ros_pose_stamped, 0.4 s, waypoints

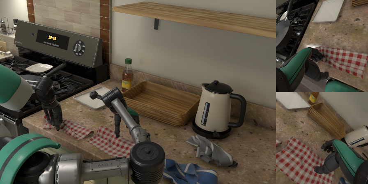R 545 -159 983, -1 0 -100, 100 3 -1, 69, tips 15 5 125, 21 89 125, 4 89 126, -13 89 122, -28 91 109. L 456 130 944, -11 -24 -96, -73 -64 24, 52, tips 15 -14 124, 21 -80 125, 4 -80 125, -13 -80 121, -28 -83 109. Base. Camera -308 -752 1638, 77 48 -42, 54 -84 4
right_pose: {position: {x: 0.5454, y: -0.1592, z: 0.9828}, orientation: {x: -0.695, y: -0.719, z: 0.004, w: 0.003}}
right_gripper: {position: 0.0689}
right_thumb: {thumb_x: 0.0148, thumb_y: 0.0050, thumb_z: 0.1245}
right_index: {index_x: 0.0212, index_y: 0.0890, index_z: 0.1254}
right_middle: {middle_x: 0.0037, middle_y: 0.0887, middle_z: 0.1256}
right_ring: {ring_x: -0.0128, ring_y: 0.0891, ring_z: 0.1217}
right_little: {little_x: -0.0279, little_y: 0.0912, little_z: 0.1085}
left_pose: {position: {x: 0.4561, y: 0.1297, z: 0.9440}, orientation: {x: 0.906, y: -0.400, z: 0.001, w: 0.134}}
left_gripper: {position: 0.0517}
left_thumb: {thumb_x: 0.0148, thumb_y: -0.0136, thumb_z: 0.1244}
left_index: {index_x: 0.0209, index_y: -0.0804, index_z: 0.1251}
left_middle: {middle_x: 0.0038, middle_y: -0.0802, middle_z: 0.1253}
left_ring: {ring_x: -0.0125, ring_y: -0.0805, ring_z: 0.1215}
left_little: {little_x: -0.0279, little_y: -0.0830, little_z: 0.1089}
base: {forward: 0.0000, left: 0.0000, turn_left: 0.000}

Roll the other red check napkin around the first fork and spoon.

right_gripper: {position: 0.0691}
right_thumb: {thumb_x: 0.0149, thumb_y: 0.0044, thumb_z: 0.1245}
right_index: {index_x: 0.0211, index_y: 0.0889, index_z: 0.1254}
right_middle: {middle_x: 0.0038, middle_y: 0.0889, middle_z: 0.1257}
right_ring: {ring_x: -0.0127, ring_y: 0.0893, ring_z: 0.1217}
right_little: {little_x: -0.0278, little_y: 0.0914, little_z: 0.1085}
left_pose: {position: {x: 0.4342, y: 0.1355, z: 0.9456}, orientation: {x: 0.906, y: -0.401, z: 0.001, w: 0.134}}
left_thumb: {thumb_x: 0.0149, thumb_y: -0.0136, thumb_z: 0.1244}
left_index: {index_x: 0.0209, index_y: -0.0803, index_z: 0.1251}
left_middle: {middle_x: 0.0038, middle_y: -0.0804, middle_z: 0.1253}
left_little: {little_x: -0.0277, little_y: -0.0826, little_z: 0.1087}
